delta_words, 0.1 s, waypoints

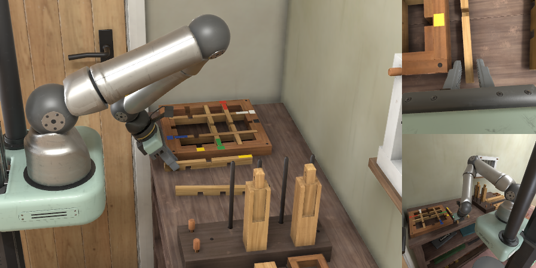R -68 1016 1571, 55 83 10, 18 0 -98, 26. Base. Camera 1041, 0 51 86, 100 -1 0

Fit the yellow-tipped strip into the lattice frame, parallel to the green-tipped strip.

R right 87 up 3 away 15 tipaway 0 B500500500
